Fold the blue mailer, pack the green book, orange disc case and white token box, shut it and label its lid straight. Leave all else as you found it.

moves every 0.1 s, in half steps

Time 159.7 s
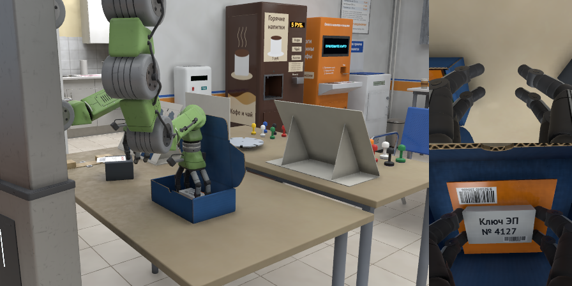C512 R480618581500600500439500579088t518447646i518551647m482551646r482447646e459553506 L429595612500600500441500581044t518530646i518471647m482470647r482530647e379548555

Rt500495500i500506500m500506500r500495500
Rt500493500i500509500m500509500r500493500
Rt500495500m500507500r500495500
R498500499t500498500
hold
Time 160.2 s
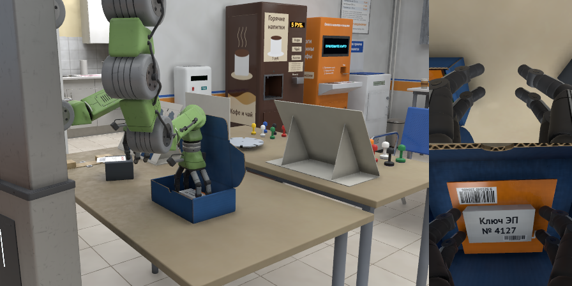C512 R480619581500600500439500579104t518440646i518560647m482559647r482440646e459553506 L429595612500600500441500581044t518530646i518471647m482470647r482530647e379548555

hold
R499494497
R498468495
R499440493
R501430492
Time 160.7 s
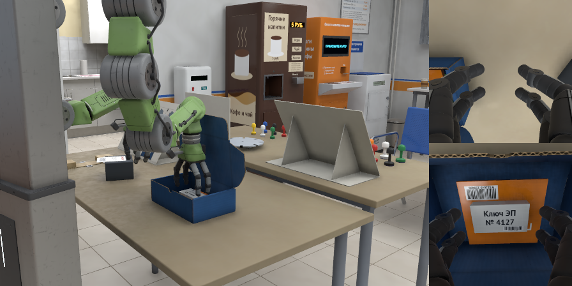C512 R480610580500600501439499579104t518440646i518560647m482559647r482440646e459552505 L429595612500600500441500581044t518530646i518471647m482470647r482530647e379548555

R506432487499498502500t500505500i500497500m500497500r500503500
R519446467498486499500t500511500i500492500m500491500r500509500
R530462446498472499500t500513500i500488500m500488500r500513500
R535468435500466500500i500488500m500488500r500513500
R532470437500468500500i500488500m500488500r500512500
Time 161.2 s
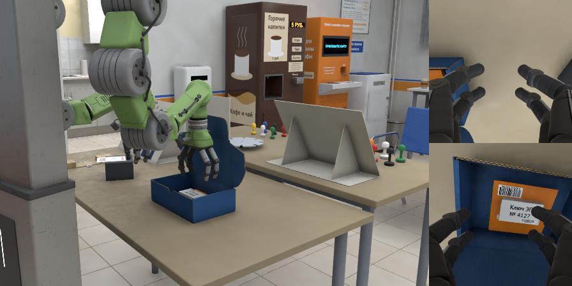C512 R487597568500600501424499565078t518453646i518547647m482547647r482453646e457549499 L429595612500600500441500581044t518530646i518471647m482470647r482530647e379548555

R519482460498480499500t500503500i500488500m500488500r500512500
Rt500504500i500488500m500488500r500512500
Rt500507500i500488500m500489500r500511500
Rt500508500i500495500m500495500r500505500
Rt500511500i500495500m500495500r500505500
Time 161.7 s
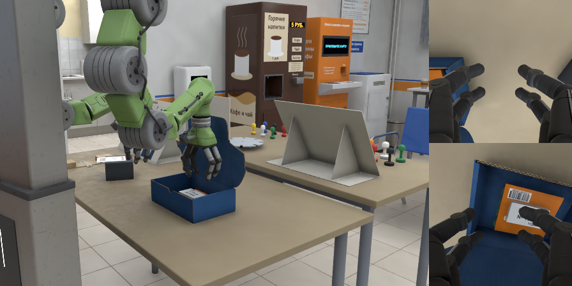C512 R489596565500600500420500560055t518462646i518533647m482533647r482467646e457548496 L429595612500600500441500581044t518530646i518471647m482470647r482530647e379548555

Rt500502500i500496500m500496500
R500500496t500504499i500489498m500490498r500510498
Rt500504500i500499500m500499500r500501500
Rt500503500i500498500m500498500r500502500
Rt500506499i500495499m500495499r500505499
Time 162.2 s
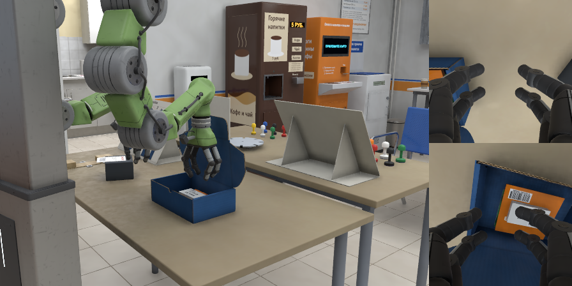C512 R489596565500600500420500560043t518468646i518528646m482527646r482472646e457548496 L429595612500600500441500581044t518530646i518471647m482470647r482530647e379548555

Rt500502500i500503500m500503500r500498500
Rr500496501
Ri500505501m500505501r500495501 B500503497
B499510486
B498520471
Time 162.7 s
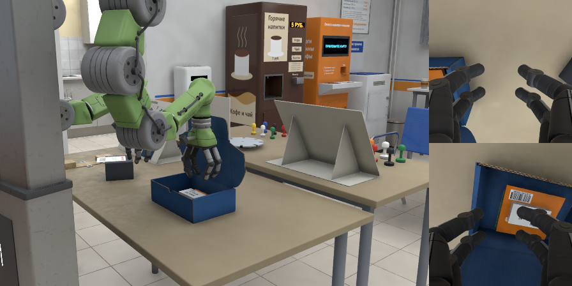C512 R489596563500600500422499563044t518470646i518530647m482530646r482470646e455548496 L431595612499600500444499583044t518530646i518471647m482470647r482530647e378548557

B498530457
B497539446
B497545438
B497549432
R500500500 B498550429
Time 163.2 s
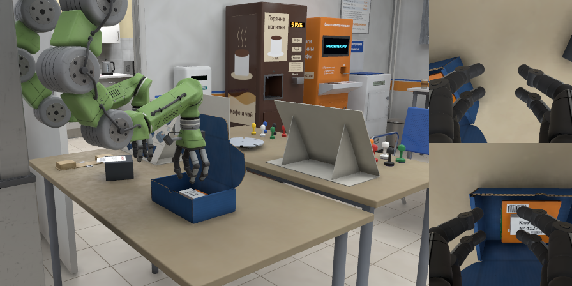C512 R481596558500600500436500577044t518470646i518530647m482530646r482470646e434548498 L433595617500600500461500592044t518530646i518471647m482470647r482530647e372548574

B498549430
B498546434
B498540442
B498533453
B498524466
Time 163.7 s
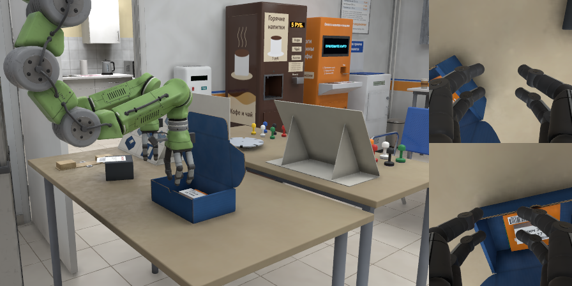C512 R472596553500600500457500590044t518470646i518530647m482530646r482470646e413548506 L440595622500600500485500599044t518530646i518471647m482470647r482530647e370548593

B499514480
hold
hold
hold
hold
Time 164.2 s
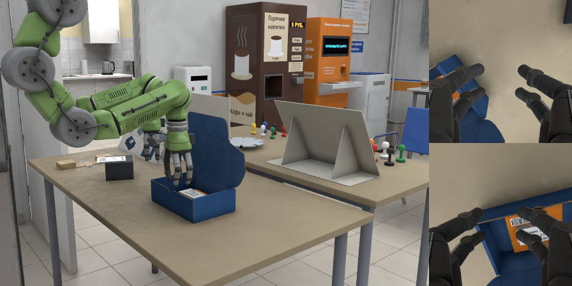C512 R471596552500600500459500591044t518470646i518530647m482530646r482470646e410548507 L442595622500600500487500599044t518530646i518471647m482470647r482530647e370548596

hold
hold
hold
hold
hold
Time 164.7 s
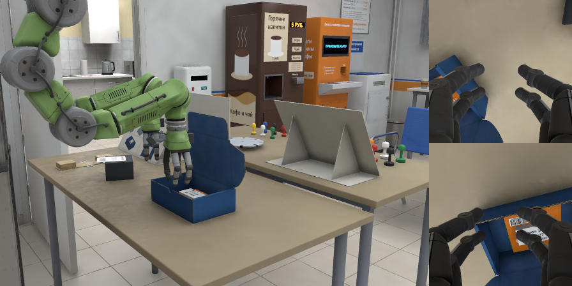C512 R471596553500600500459500591044t518470646i518530647m482530646r482470646e410548507 L441595622500600500487500599044t518530646i518471647m482470647r482530647e370548596

hold
R511482494500464500500 L505482489500520500500
R526464492500428500500 L510464482500542500500
R540450489500416500500 L517450477500548500500
R548440486500414500500 L522442470500548500500
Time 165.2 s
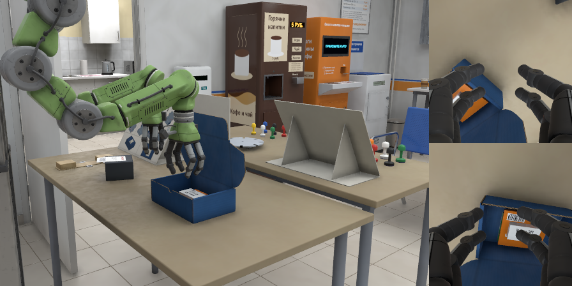C512 R478588551500600501420500560044t518470646i518530647m482530646r482470646e414544509 L444587618500600500516500599044t518530646i518471647m482470647r482530647e372545597

R550434485500414500500 L523438467500550500500
R552434486500414500500 L523438467500550500500
R552434486499414497500 L523438468500548500500
R551436487499414497500 L524438471498548499500
R556442496500414500500 L532442481498548499500
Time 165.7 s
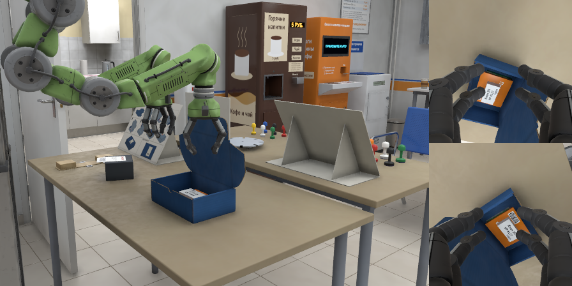C512 R493570547500600500402500483044t518470646i518530647m482530646r482470646e425530514 L452570610500600500559500581044t518530646i518471647m482470647r482530647e379534597

R562450508500418500500 L545450498500546500500
R568468525501430498500 L553468519500540500500
R567488540501446498500 L556488537500530500500
R567502547499470497500 L555508544500516500500e553478519
R561514546 L548522541e540484518
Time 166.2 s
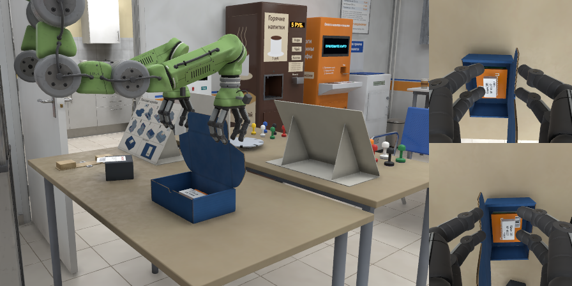C512 R512566556499600500421499438044t518470646i518530647m482530646r482470646e442519522 L467566617499600500579501561044t518530646i518471647m482470647r482530647e393524601

R541540535501500498500e529502519 L529542528e525512513
R522564520 L511560514
R508560508 L501554503
R497546501t500502500i500497500m500497500r500503500 L498538499t500498500i500503500m500503500r500497500
R495526498t500504500i500495500m500495500r500505500 L496520498t500495500i500505500m500505500r500495500
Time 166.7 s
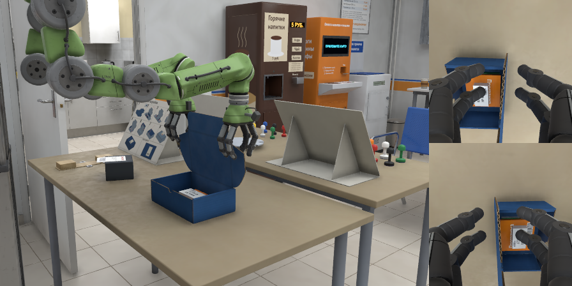C512 R517579560499600500421499439042t518471646i518529647m482529646r482471646e448522526 L470579620499600500579500562041t518529646i518472647m482472647r482529647e396530602

R496510498t500504500i500495500 L498506499r500495500
Rt500504500i500495500m500495500r500505500 Lt500496500i500505500m500505500r500495500
Rt500504500i500495500m500495500r500505500 Lt500496500i500505500m500505500r500495500
Rt500504500i500495500m500495500r500505500 Lt500496500i500505500m500505500r500495500
Rt500504500i500495500m500495500r500505500 Lt500496500i500505500m500505500r500495500
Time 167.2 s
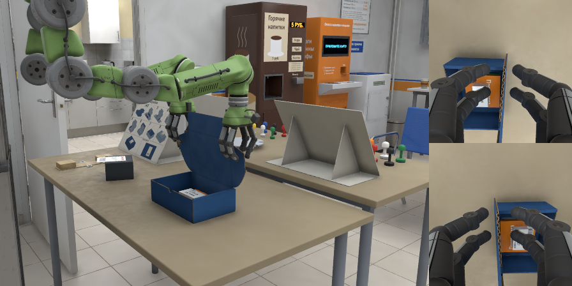C512 R517580560500600500421500439027t518478646i518521647m482521646r482479646e448523525 L470579620500600500579500562027t518522646i518479647m482479647r482521647e396530602

Rt500504500i500495500m500495500r500505500 Lt500496500i500505500m500505500r500495500
Rt500504500i500495500m500495500r500505500 Lt500496500i500505500m500505500r500495500
Rt500504500i500495500m500495500r500505500 Lt500496500i500505500m500505500r500495500
Rt500504500i500495500m500495500r500505500 Lt500496500i500505500m500505500r500495500
Rt500504500i500495500m500495500r500505500 Lt500496500i500505500m500505500r500495500
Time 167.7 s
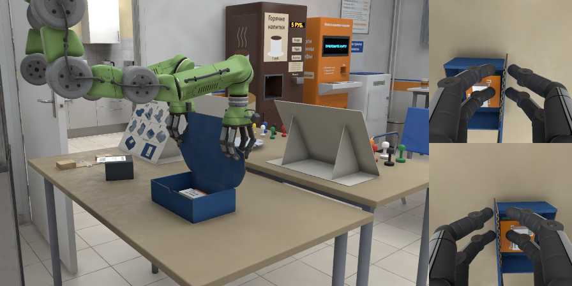C512 R517580560500600500421500439014t518484646i518514647m482514647r482486646e448524525 L470579620500600500579500562014t518516646i518486647m482486647r482514647e396530602

Rt500504500i500495500m500495500r500505500 Lt500496500i500505500m500505500r500495500
Rt500504500i500495500m500495500r500505500 Lt500496500i500505500m500505500r500494500
R498498499t500504500i500495500m500495500r500505500 Lt500496500i500505500m500505500r500494500
Rt500504500i500495500m500495500r500505500 Lt500496500i500505500m500505500r500494500
Rt500504501i500495500m500495500r500505500 Lt500496501i500505500m500505500r500498500
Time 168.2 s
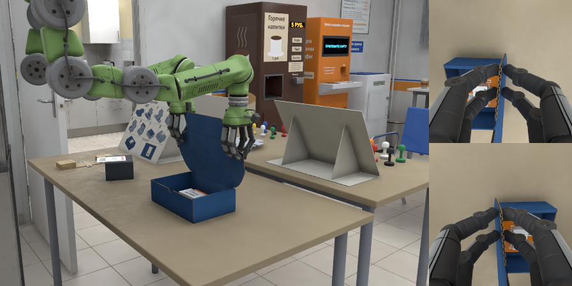C512 R517579560500600500421500439002t518490646i518508647m482508647r482492647e448523525 L470579620500600500579500562001t518510646i518492647m482492647r482508648e396530602

Rt500504501i500499500m500500499r500500499 Lt500496500i500501499m500500499r500499499
Rt500501500i500497499m500497499r500503499 Lt500494497i500510495m500511495r500488494
Rt500513493i500479489m500478489r500522489 Lt500482489i500528482m500529482r500469481
Rt500524484i500462473m500462474r500538475 Lt500471480i500542467m500543467r500456466
Rt500532476i500454460m500454461r500546461 Lt500469478i500545462m500546462r500453461
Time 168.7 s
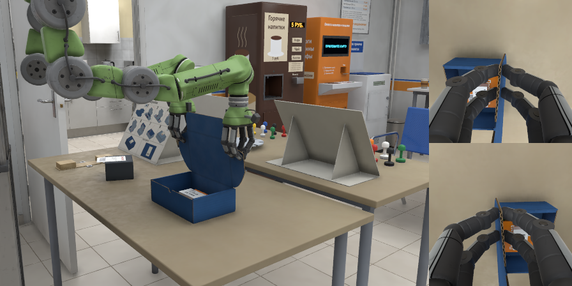C512 R517580560500600500421500439000t518493646i518506646m482506646r482494646e448523525 L470580620500600500579500562000t518506645i518494646m482494646r482506646e396530602

R496498498500504500500 L496498498498496499500m500545462r500455462
R490498493504526502500t500530479 L490498493497474497500
R481500489505552502500r500544463 L484500486496448494500
R473500488507578503500 L481500479494424493500
R466500492510594502500 L482502472495406491500
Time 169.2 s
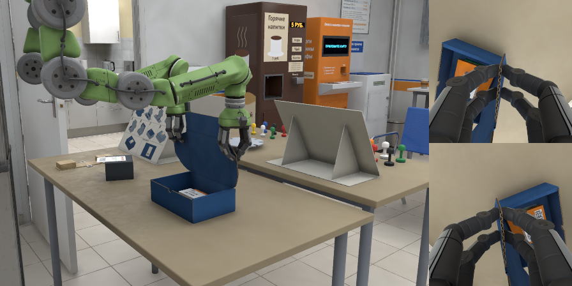C512 R513580558499600505402500480000t518494645i518506646m482507646r482495646e445527523 L467580617505600498544500590000t518506645i518495646m482494646r482506646e391534601

R464502497511600500500 L487502466498400490500
R463502504510602502500 L492502464497398492500
R467502510509600508500 L500502465489400491500
R471500516513598515500 L507502468481402489500
R474500519520594520500e495512498 L512500473477404488500e488522497
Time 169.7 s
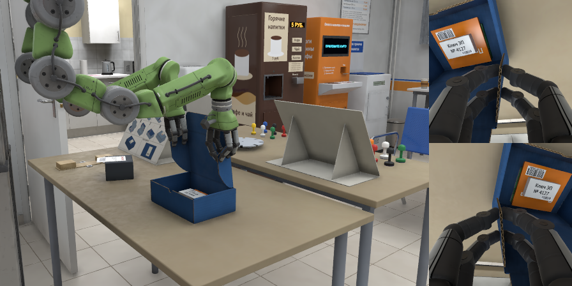C512 R505581560502599514421493560000t518494645i518506646m482506646r482494646e436536519 L467581609514599499461507592000t518506645i518495646m482494646r482506646e386543598

R479500519524588519500 L513498475475410482500
R481498518525578518500 L513498480477422479500
R485496515525564513500 L511498485481438479500
R492498509516536507500 L506498492489464486500
R497500503504508502500t500523485i500463473m500463473r500536475 L499498497497492497500t500477486i500537474m500537474r500464475
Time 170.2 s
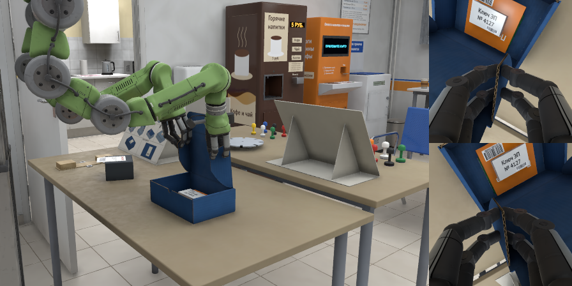C512 R502581565503595532473470592000t518494645i518506646m482507646r482494646e431542515 L470581604531595496418529549000t518506644i518494646m482494646r482506646e380549597

R503500493489472495500t500508496i500485493m500485493r500514493e516498509 L493498506508528508500t500492496i500514493m500514493r500486493
R506500485479442489500t500499500i500500501m500499500r500500501 L488500512514556517500t500501500i500501500m500500499r500500501
R512498483476430485500t500499500i500501500m500501500r500499500 L488498517519568521500t500501500i500499500m500499500r500501500
R512498483477428483500t500499500i500502500m500502500r500499500 L486498518522570519500t500501500i500499500m500499500r500501500
R513498486479430482500t500499500i500502499m500502499r500499499 L486500518521568516500t500501500i500498500m500499500r500501499
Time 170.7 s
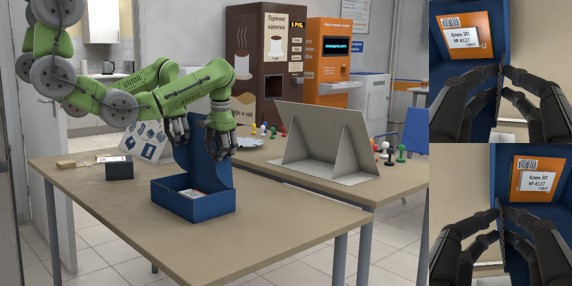C512 R504581561502599517432489572001t518491645i518508647m482509647r482491647e435538518 L468580608517599498447511584001t518509645i518492647m482491647r482508647e385544598

R512494488483438484500t500495500i500507499m500507499r500494499 L488496517519560512500t500506500i500493499m500493499r500506499
R506476492490462489500t500486500i500513499m500512499r500487499 L493476510512538507500t500514500i500487499m500486499r500514499
R502458496t500482500i500517500m500516500r500482499 L497458503t500519501i500483500m500482500r500518500
R498468499t500485501i500514501m500514501r500485501 L498468499t500514501i500486501
Rt500493501r500491501 L498488499t500506501i500491501
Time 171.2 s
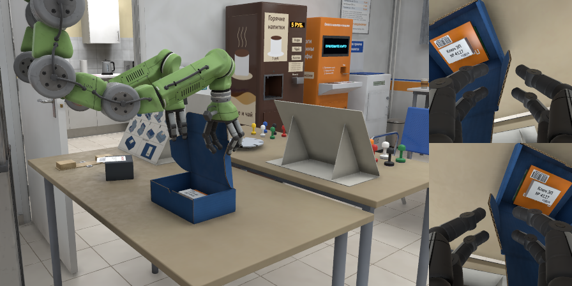C512 R506575559506599510413500550037t518472646i518525647m482525647r482474646e436534520 L466574610511599503473500596037t518528646i518475646m482474647r482526646e388538598

Rt500499501i500504500r500497501
Rm500502500 Lm500499500
R499496497t500498500i500503500m500503500r500498500 L498496499t500502500i500497500m500498500r500503500
R498480495 L494480499m500498500
R495464491498498499500i500502500 L488462501500504500500
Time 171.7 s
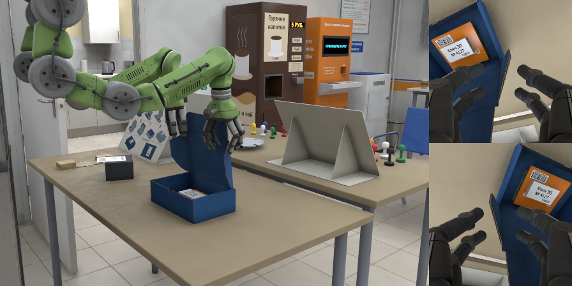C512 R506572559506599510413500550043t518470647i518529647m482530647r482471647e436533520 L466572610511599503473500596043t518530647i518471647m482471647r482529646e388538598

R492448488492488494500 L475460522502530501500
R492438488481476488500 L463468545503558503500
R492434488464458478500 L458480562502576505500
R494436489448444473500 L457494569505584504500
R500438496439438475500 L459508569505588504500
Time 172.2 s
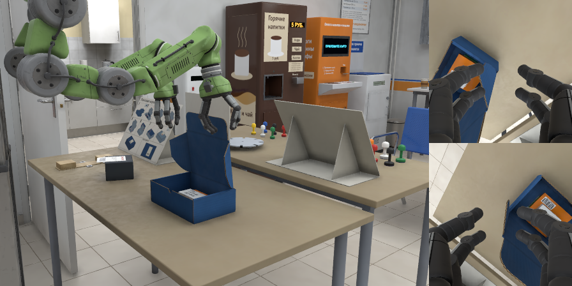C512 R505555554524596485404526512044t518470647i518530647m482530647r482470647e432524522 L456566624509600500534497594044t518530647i518470647m482470647r482530646e383530600

R508446506434438482500e491470535 L462518566503588503500
R513472530431442487500e501482548 L464530563502588501500e491498511
R514496552427446492500 L466536557502590501500
R498516560425450498500 L474532545502590501500
R480526561428456499500 L482522531503582499500e502502510
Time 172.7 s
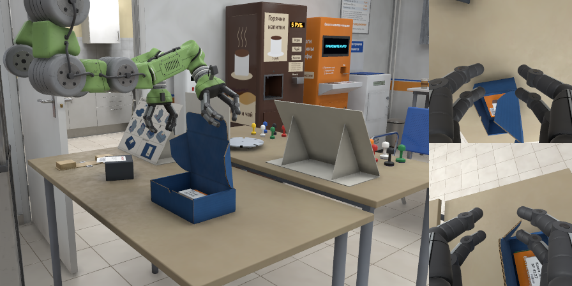C512 R508552565548569446417516447044t518470647i518530647m482530647r482470647e431518536 L448574640505600494593498537044t518530647i518470647m482470647r482530646e380528603

R466532553454472500500 L488512517503550499500
R462530542
R469524530
R478516521t500503500i500497500m500497500r500503500 L499496493500500500500
R489510510t500505500i500495500m500494500r500505500 L500498496
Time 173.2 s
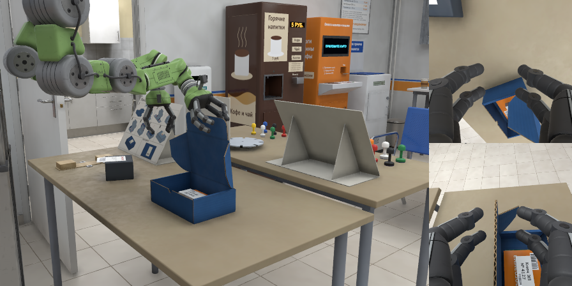C512 R500558575553561441422509438042t518471647i518529647m482529647r482471647e429519544 L447575641504600494597497523044t518530647i518470647m482470647r482530646e380528604

Rt500505500i500495500r500505500
R499500497t500505500i500495500m500494500r500505500
Rt500505500i500495500m500494500r500505500
Rt500505500i500495500m500494500r500505500
Rt500505500i500495500m500494500r500505500
